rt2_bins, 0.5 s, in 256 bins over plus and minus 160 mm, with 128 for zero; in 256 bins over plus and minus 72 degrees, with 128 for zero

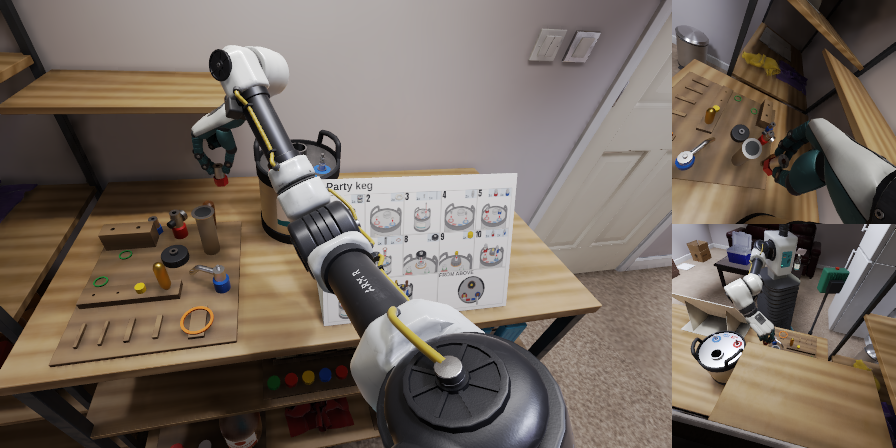R 599 -449 231, 0 0 -100, 89 46 0, 14, tips 15 33 124, 24 61 126, 6 62 125, -10 43 57, -22 41 51. Base. Head -56 38. Camera 83 -77 609, 38 -65 -65, -83 -56 7

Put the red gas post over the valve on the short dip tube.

0 94 59 170 128 129 134 254 128 128 128 128 128 128 128 128 128 128 128 128 128 128 128 128 128 128 128 128
